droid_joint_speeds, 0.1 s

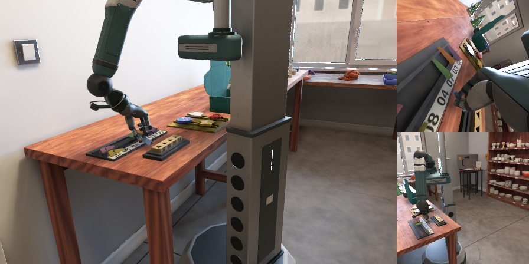R joints -78 71 86 63 158, 138 372 37, -24 -5 -97, 11 -99 2, 0, tips 14 36 125, 16 58 126, 6 43 71. Torso joints 858. Base. Camera -701 923 384, 68 -66 -32, -71 -71 -3

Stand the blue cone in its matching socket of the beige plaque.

[0.03, -0.15, 0.14, 0.03, -0.52, 1.00, 0.000, 0.000, 0.000, 0.000, 0.000, 0.000, 0.000, 0.000, 0.000, 0.000, 0.000, 0.000, 0.00]
